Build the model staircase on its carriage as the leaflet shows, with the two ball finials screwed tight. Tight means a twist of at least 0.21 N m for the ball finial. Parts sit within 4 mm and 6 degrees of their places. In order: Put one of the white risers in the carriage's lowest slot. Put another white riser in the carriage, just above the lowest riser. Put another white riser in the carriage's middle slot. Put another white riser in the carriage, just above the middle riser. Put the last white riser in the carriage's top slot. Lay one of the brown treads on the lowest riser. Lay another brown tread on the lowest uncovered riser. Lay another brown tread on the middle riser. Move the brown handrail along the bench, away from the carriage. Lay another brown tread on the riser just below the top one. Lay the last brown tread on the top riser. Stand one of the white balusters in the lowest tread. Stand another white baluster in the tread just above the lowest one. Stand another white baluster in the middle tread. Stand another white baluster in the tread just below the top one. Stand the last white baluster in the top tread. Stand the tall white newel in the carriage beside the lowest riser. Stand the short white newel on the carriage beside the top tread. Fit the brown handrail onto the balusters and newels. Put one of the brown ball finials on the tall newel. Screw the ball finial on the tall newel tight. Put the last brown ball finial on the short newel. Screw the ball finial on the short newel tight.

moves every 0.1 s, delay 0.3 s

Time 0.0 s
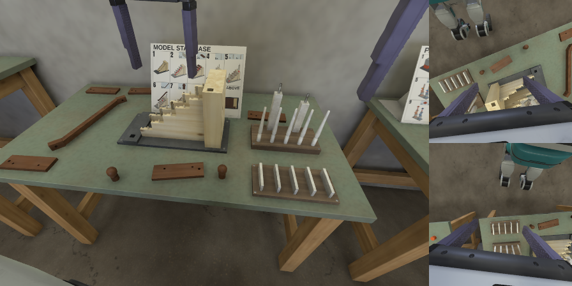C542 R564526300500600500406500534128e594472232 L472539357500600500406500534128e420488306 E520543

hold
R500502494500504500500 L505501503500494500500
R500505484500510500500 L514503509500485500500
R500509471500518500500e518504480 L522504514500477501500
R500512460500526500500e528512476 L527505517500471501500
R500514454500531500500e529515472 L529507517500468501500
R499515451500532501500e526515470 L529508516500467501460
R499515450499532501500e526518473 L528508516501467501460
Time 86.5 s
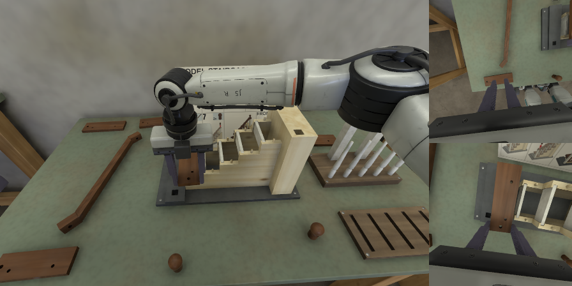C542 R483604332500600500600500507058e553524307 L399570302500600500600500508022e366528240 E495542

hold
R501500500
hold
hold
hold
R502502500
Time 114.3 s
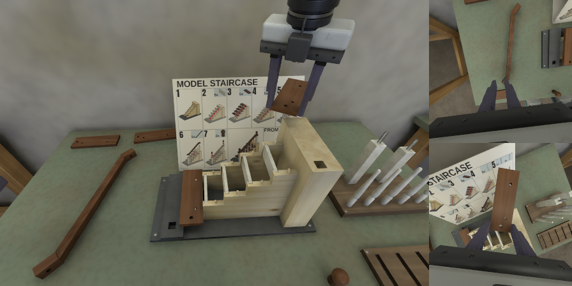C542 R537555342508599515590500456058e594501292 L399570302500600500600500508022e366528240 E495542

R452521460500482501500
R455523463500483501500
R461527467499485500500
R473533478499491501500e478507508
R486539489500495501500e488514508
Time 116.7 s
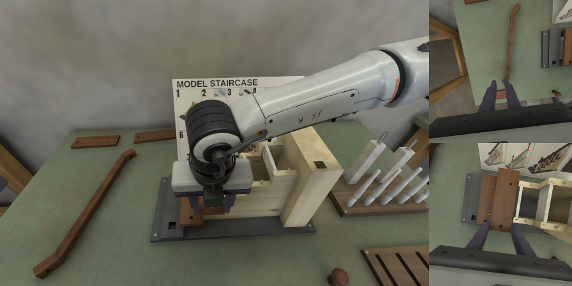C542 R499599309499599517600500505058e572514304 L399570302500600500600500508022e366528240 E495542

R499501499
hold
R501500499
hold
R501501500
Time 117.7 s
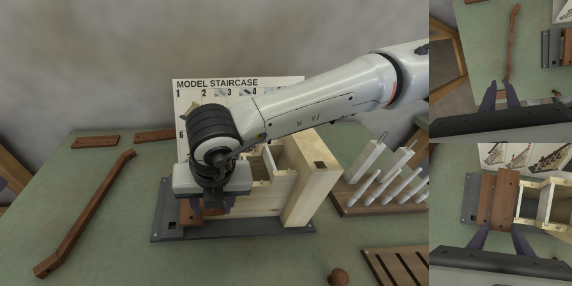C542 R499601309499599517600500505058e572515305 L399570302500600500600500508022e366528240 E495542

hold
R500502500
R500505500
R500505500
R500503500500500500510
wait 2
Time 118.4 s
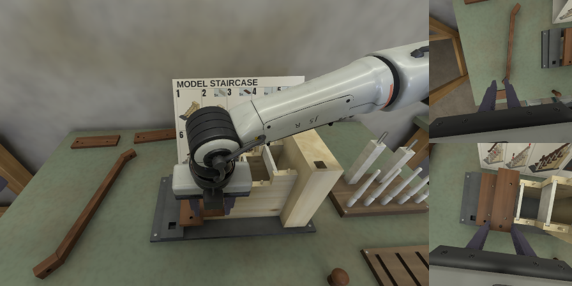C542 R499602309499599517600500505058e572515305 L399570302500600500600500508022e366528240 E495542

hold
hold
hold
hold
hold
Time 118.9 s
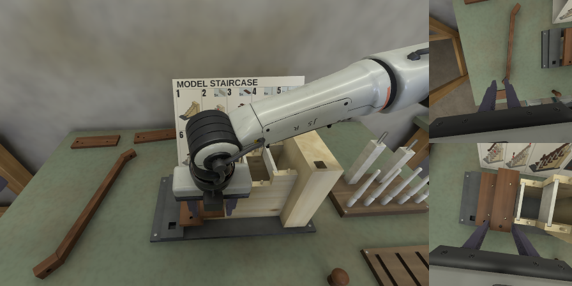C542 R499603309499599517600500505068e572516305 L399570302500600500600500508022e366528240 E495542

R503492499 L498503511503500500525
R508483496 L495507525506500501500
R523478489499499500500 L493512542511500501500
R539477482498499500500 L490516556515500501500
R549476478498500500500e550486479 L489518563517500502500
R553475476497500499500e554486472 L488518567518499502500
R553474475497500499500e555493467 L487518568518499502500
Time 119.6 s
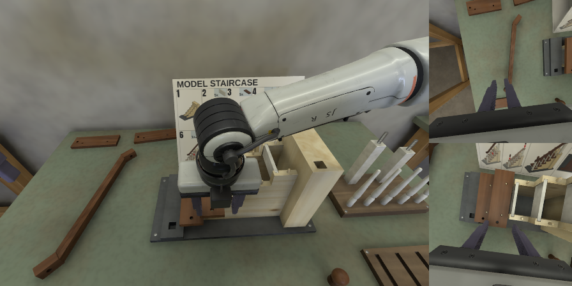C542 R504597306499599516600500506068e578513303 L398573313500600509600500508022e366529243 E495542

R554474475497500499500e556499461 L487517568519500502500
R555474476496500499500 L488517568519500502500
R555474477496499499500 L487517568519500502500
R557475484496499498500 L487517568519500502500e512511523
R559477493496500498500 L488516567519500501500
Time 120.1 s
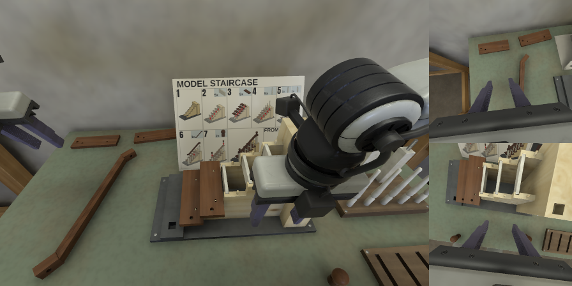C542 R532583294498599513600501506068e608508286 L391583349497592539600500508047e369533252 E495542

R559482507496500499500 L488514564519499501500
R556487522496500499500 L489513559517499502500
R550493535496500498500 L491510545513500502500
R543498545497500498500 L494507529509500501500
R537503549497500498500 L496503515
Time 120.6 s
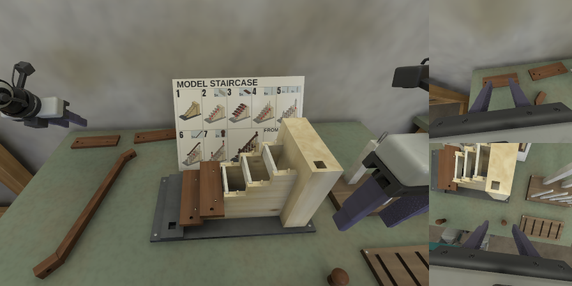C542 R563570288498600507600501507068e632520257 L385592385495574567600499509047e377540266 E495542

R531505548e494494514
R522504538499500499500 L499499501501499500500
R514502526
R507501514
hold
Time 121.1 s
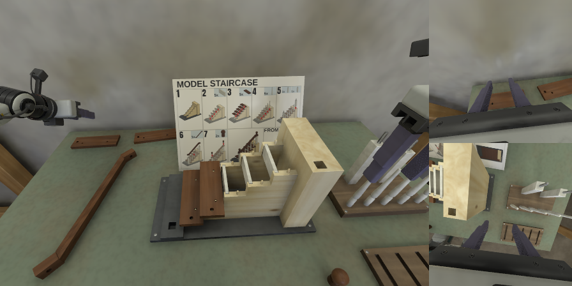C542 R585569311499600500600501507068e633523256 L382595399494565576600500508047e384545273 E495542

hold
hold
R501503500 L500503500
R501509500e500508500 L500509500e499508499
R500517500e499517501 L501517500e499516499
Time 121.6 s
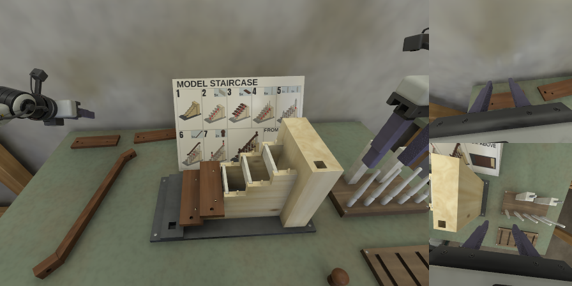C542 R588569318500600500600500507068e632522259 L382595399493565576600500509047e384545273 E495542

R500521501e499522501 L500522500e499522499
R500520500e500521501 L500519500e500521499
R500515500e500516501 L500515500e500516499
R500508500 L500508500
L500502500
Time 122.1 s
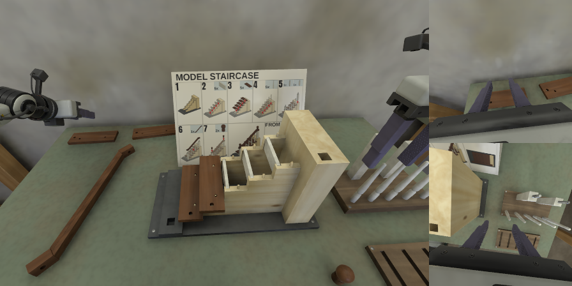C542 R589569318500600500600500507068e632521259 L382595399493564576600500509047e384544273 E495542

hold
hold
hold
L500507500
L500513500
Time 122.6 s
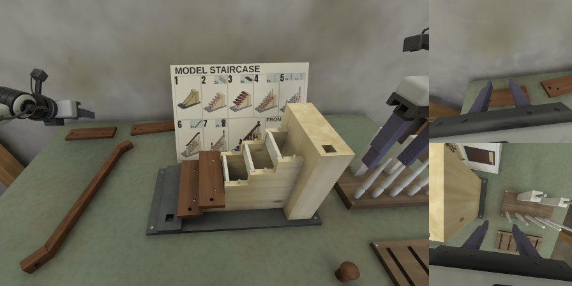C542 R589570318500600500600500507068e632522259 L382595399493564576600500509047e384545273 E495542

L500516500
L500514500
L500508500
hold
hold
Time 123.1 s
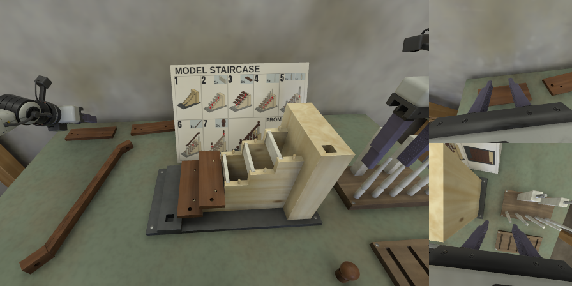C542 R589570318500600500600500507068e632522259 L382601399493565576600500509047e385546273 E495542

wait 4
L500505505
L500510509
L499513511
L499512511
L499512511501500501500
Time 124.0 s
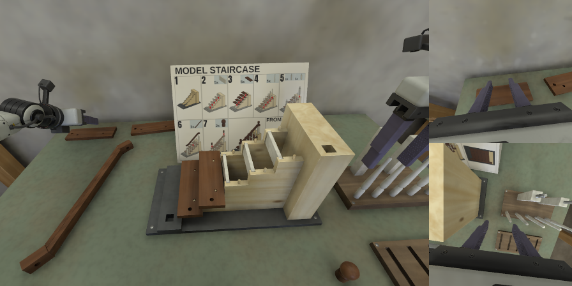C542 R589570318500600500600500507068e632522259 L382603400493565576600500509047e386548274 E495542

L499511510
L499508504
L500503497
L500501489
L501501483
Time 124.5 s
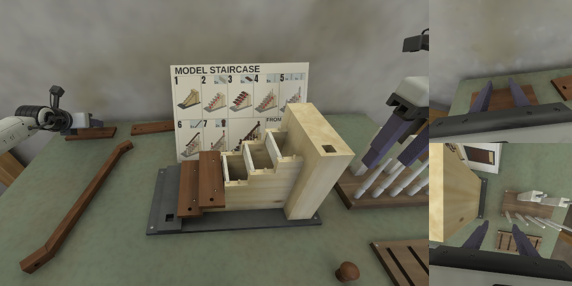C542 R589570318500600500600500507068e632522259 L382610406493564576600500509047e394552280 E495542

L502501476
L503501470
L503501468
L504501468
L504501468
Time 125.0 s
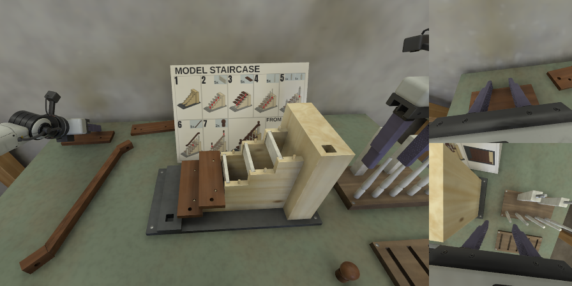C542 R589570318500600500600500507068e632522259 L382610397493564577600501509047e386551274 E495542

L503501468
L503501468
L504501468
L503501469
L503501469e489492476
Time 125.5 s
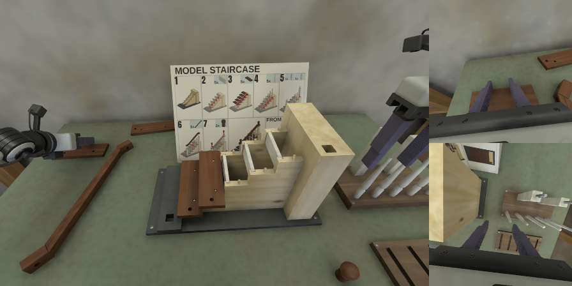C542 R589570318500600500600500507068e632522259 L384610379493564577600501509047e374550258 E495542

L503501468e490490476
L503501469
L503502473
L502502479
L501502488
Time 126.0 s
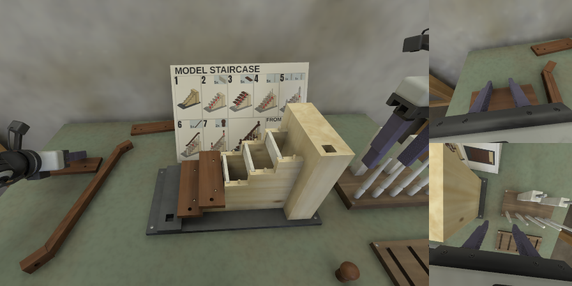C542 R589570318500600500600500507068e632522259 L386610362493563577600500509047e367546243 E495542

L500502496
hold
hold
hold
L500493500499501500500
L500484500498503501537
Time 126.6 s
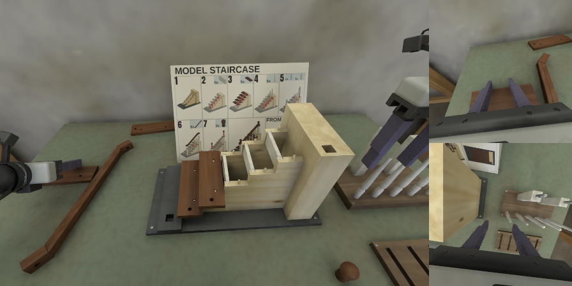C542 R589570318500600500600500507068e632522259 L386610354493563577600500509047e365544236 E495542

L497479499495510504500
L494481497490517508500
L493483496488522509500
L494486495488525510500
L493488494487527511500
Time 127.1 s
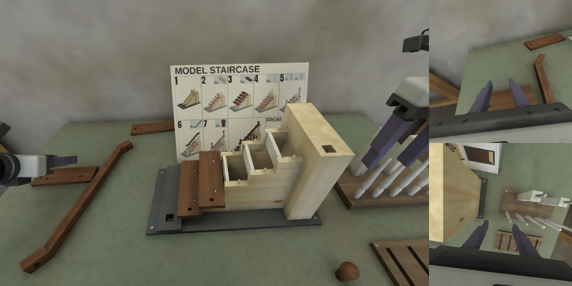C542 R589570318500600500600500507068e632522259 L385604353497568573600505499050e364542234 E495542

L493490493486528511500
L493493492486528511500e505493524
L491497492486528512500
L489501492486528512500
L488507491486528512500
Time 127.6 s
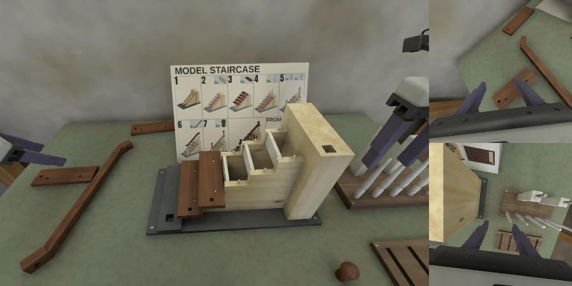C542 R589570318500600500600500507068e632522259 L381597350513585551585517450084e365538239 E495542

L487512491486528512500
L487515491486528513500
L487516492487527512500
L486516492487525511500
L489517494490518509500
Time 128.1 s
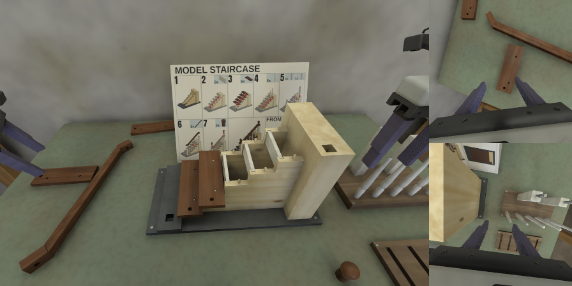C542 R589570318500600500600500507068e632522259 L375599345512597519543513410084e371536255 E495542

L494517497495510505500
L497513499498504502500
L499506500
hold
hold
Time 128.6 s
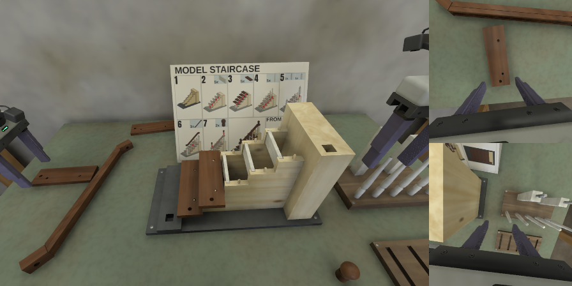C542 R589570318500600500600500507068e632522259 L369608342501600500509500400084e379537268 E495542

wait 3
L500500500
L500503500
L500505500
L500506500
L500506500
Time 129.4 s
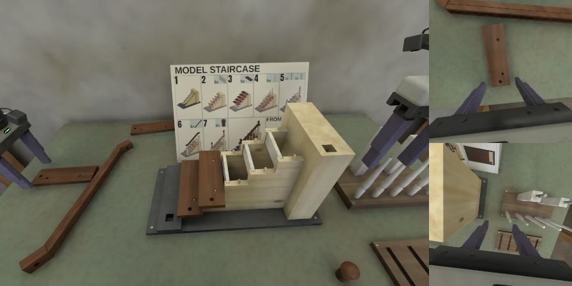C542 R589570318500600500600500507068e632522259 L369609342500600500509500400084e379537268 E495542

L500506500500500501500
L499506500
L499505500
L500505500
hold
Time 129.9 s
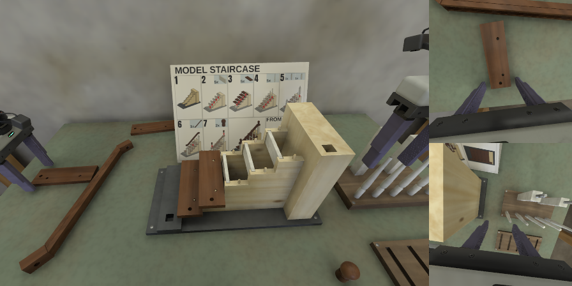C542 R589570318500600500600500507068e632522259 L369612342500600500509500400084e379538268 E495542

hold
L500500500500501500460
L500500500500501500460
L500500500500500500460
L500500500500500500460
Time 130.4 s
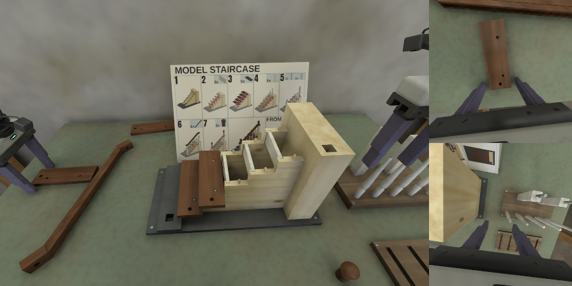C542 R589570318500600500600500507068e632522259 L369614342500600500509500400084e379539268 E495542

L500500500500500500460
L500500500500500500490
L500500500500500500490
L500500500500500500490
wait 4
L500491500
L500481500
L502475500501499500500
L505475498500498500500
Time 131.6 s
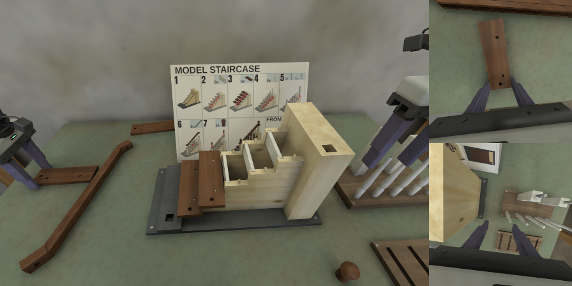C542 R589570318500600500600500507068e632522259 L369614342500600500508500400058e379539268 E495542

L514476497500496499500
L525479495500492499500
L541483491500487500500
L555487488499483499500
L562489486499481499500
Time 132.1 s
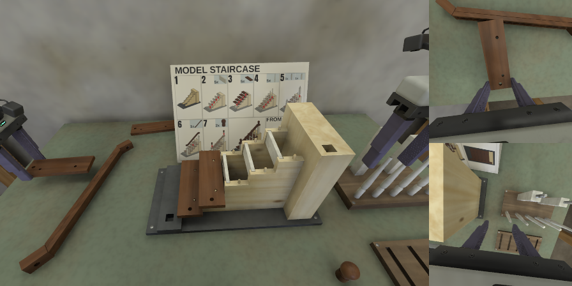C542 R589570318500600500600500507068e632522259 L372602342500600501512501401058e378535266 E495542

L564489485500480499500e502494503
L564489485500480499500e505492507
L564489486499480498500
L565490486499480498500
L564489486500480499500
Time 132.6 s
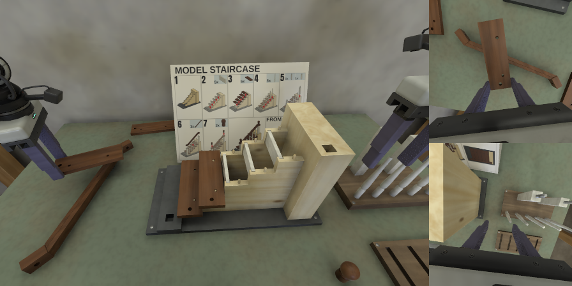C542 R589570318500600500600500507068e632522259 L401594335499600501542501409058e376532264 E495542

L564489485500480499500
L564489486499480499500
L564489486499480499500
L563489486500480499500e532490526
L563489486500480499500e536487525
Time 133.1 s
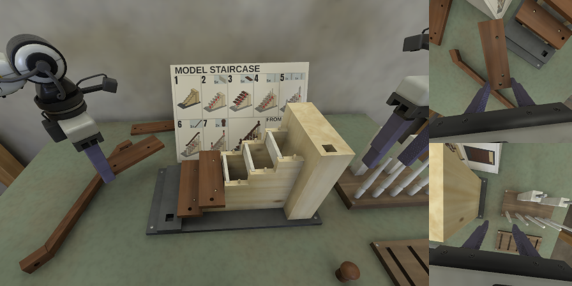C542 R589570318500600500600500507068e632522259 L436588327499600501573501431058e384529274 E495542

L563489486500480499500
L563489486500480499500
L564489486500480499500
L564488486500480499500
L561489487501481499500
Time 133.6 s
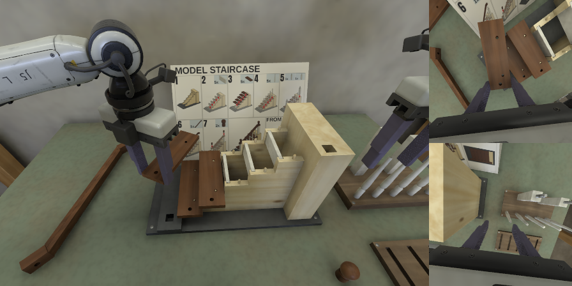C542 R589570318500600500600500507068e632522259 L471582319499600500593500463058e403524288 E495542

L552491488501483499500
L541495491500487499500
L525503495500492499500
L511510498
L503508500500499500500
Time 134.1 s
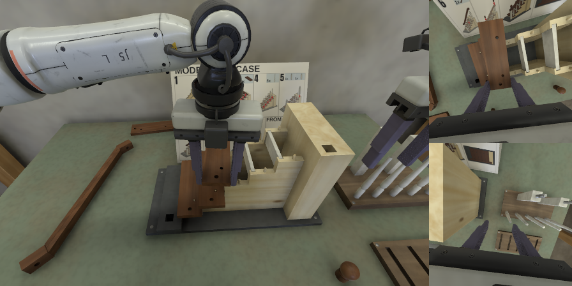C542 R589570318500600500600500507068e632522259 L504577311500600500600500498058e431518296 E495542

L500503500
hold
L499500500501500500500
L500500500
hold
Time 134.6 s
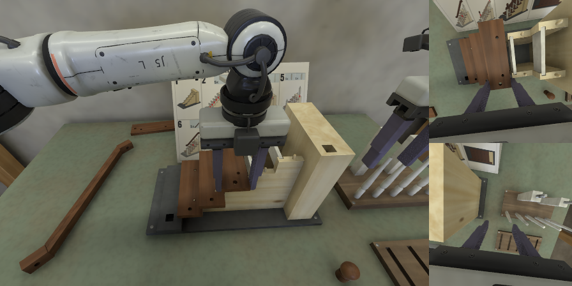C542 R589570318500600500600500507068e632522259 L511579310500600500600500506058e437518297 E495542

hold
L502502500
L504504499
L503504499
L501502500
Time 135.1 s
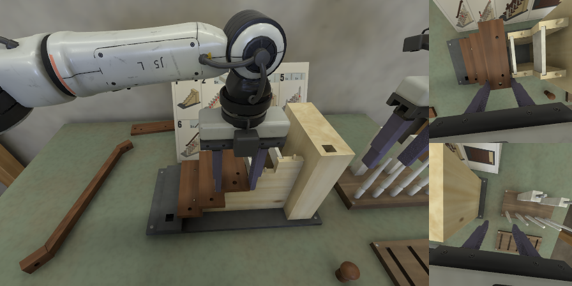C542 R589570318500600500600500507068e632522259 L511579310500600500600500506058e437518297 E495542

L500502500
L500502501
hold
L499500500
L499500499
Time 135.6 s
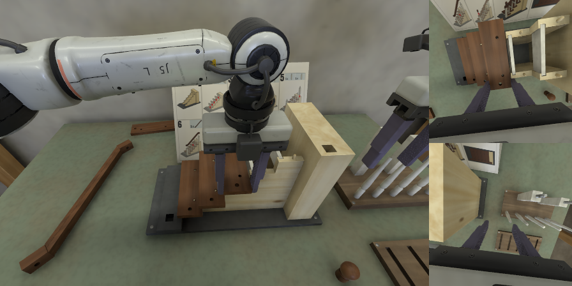C542 R589570318500600500600500507068e632522259 L512581310500600500600500506058e438519297 E495542

hold
L501500499
L501501500
hold
L500502501
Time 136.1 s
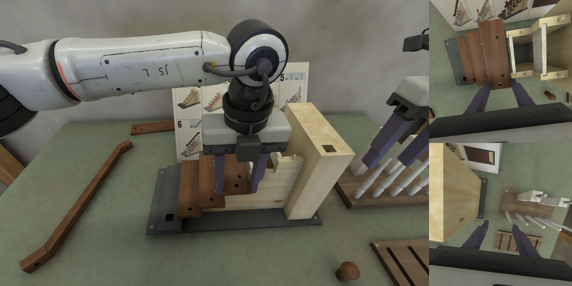C542 R589570318500600500600500507068e632522259 L512581310500600500600500506058e438519297 E495542

hold
hold
hold
L500502500
L500505500
